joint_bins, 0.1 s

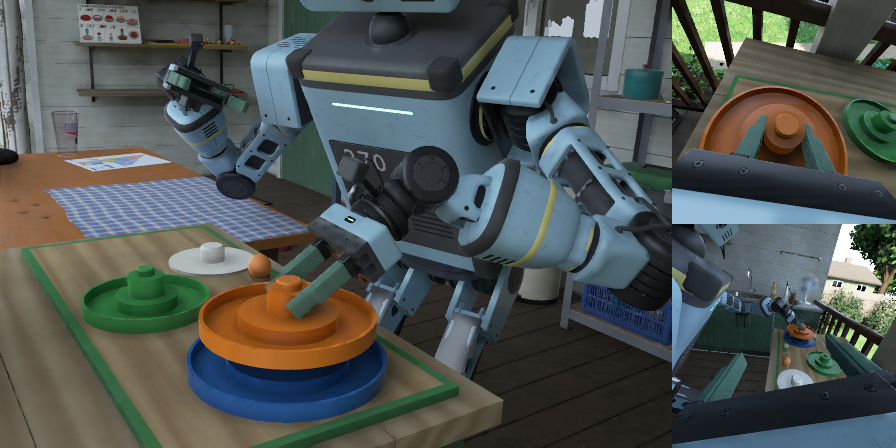R joints 14 43 53 143 -46 71 -54, 293 -266 264, 33 94 -7, 89 -28 37, 110. L joints 74 50 -42 118 -140 62 33, 610 223 100, 77 -30 -56, -36 -93 0, 47. Torso joints 359. Camera 1124 703 381, -75 -61 -27, -64 77 4

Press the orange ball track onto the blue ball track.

128 128 127 128 127 128 128 255 128 129 124 127 126 124 130 84 128
